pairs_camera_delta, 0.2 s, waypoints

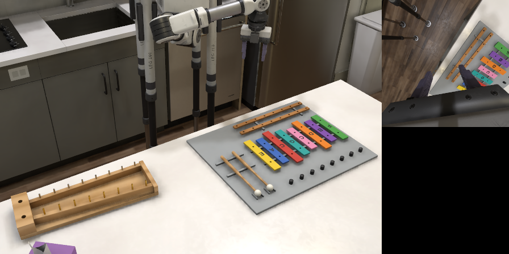R 247 -279 1728, -1 81 59, 97 15 -20, 65. Base. Camera 1041, 0 -81 -59

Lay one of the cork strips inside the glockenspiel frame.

position x=+21 y=+39 z=-3 rotation rx=+0.0 ry=+7.7 rz=+5.6 grip=-8
